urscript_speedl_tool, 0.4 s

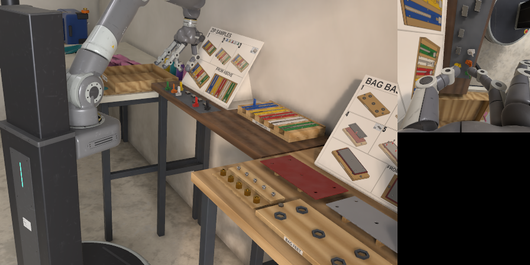R -43 437 1881, -9 99 -7, -80 -12 -59, 16, tips 0 -20 176, 30 121 160, 0 19 178, -30 122 159. Camera 1406, 2 37 93, 100 -5 0

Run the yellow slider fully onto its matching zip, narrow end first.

speedl(in_tool([-0.074, -0.033, 0.082, 0.00, 0.02, -0.02]), a=5)
rq_move(228)
set_thumb([0.000, 0.000, 0.000])
set_index([0.000, 0.000, 0.000])
set_middle([0.000, 0.000, 0.000])
set_ring([0.000, 0.000, 0.000])
